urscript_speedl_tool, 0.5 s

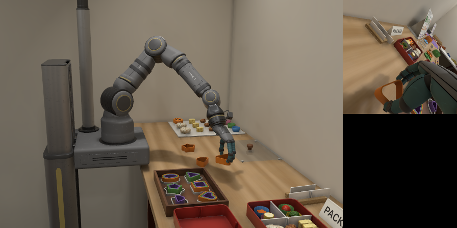R 200 452 1206, 0 100 1, 35 1 -94, 48, tips 12 6 105, 17 67 105, 3 67 106. Base. Camera 547, 0 24 97, 100 -1 0

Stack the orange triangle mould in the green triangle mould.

speedl(in_tool([-0.111, -0.011, 0.000, -0.01, 0.00, 0.70]), a=5)
rq_move(148)
set_thumb([0.000, 0.000, 0.000])
set_index([0.000, 0.000, 0.000])
set_middle([0.000, 0.000, 0.000])
set_base([0.000, 0.000, 0.000])
